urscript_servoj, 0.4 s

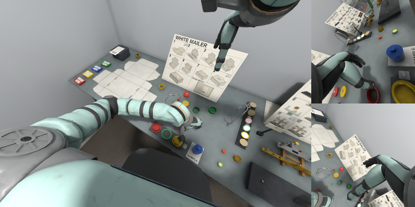R joints 132 58 -84 119 -117 100 -120, 407 -54 427, -1 0 -100, 100 -2 -1, 81, tips 13 -10 103, 18 89 104, 3 90 105. L joints 51 23 -67 114 57 -83 55, 339 -80 73, -1 0 -100, -49 87 0, 53, tips 12 -6 104, 18 -72 106, 4 -72 105. Torso joints 262. Base. Head 17 52. Camera 118 22 595, 51 18 -84, 29 -96 -3
servoj([2.3019, 1.0101, -1.4748, 2.0755, -2.0432, 1.7366, -2.0909]) # right
rq_move(0) # right
set_thumb([0.013, -0.010, 0.103]) # right
set_index([0.018, 0.089, 0.104]) # right
set_middle([0.003, 0.090, 0.105]) # right
servoj([0.8969, 0.3964, -1.1634, 1.9975, 0.9929, -1.4520, 0.9629]) # left
rq_move(87) # left
set_thumb([0.012, -0.006, 0.104]) # left
set_index([0.018, -0.072, 0.106]) # left
set_middle([0.004, -0.072, 0.105]) # left
set_torso([0.262])
set_base([0.000, 0.000, 0.0000])
set_head([0.2992, 0.9008])

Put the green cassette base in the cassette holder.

servoj([2.3019, 1.0111, -1.4740, 2.0771, -2.0427, 1.7365, -2.0902]) # right
servoj([1.0191, 0.2103, -1.1033, 1.6292, 0.9786, -1.3806, 0.9371]) # left
rq_move(86) # left
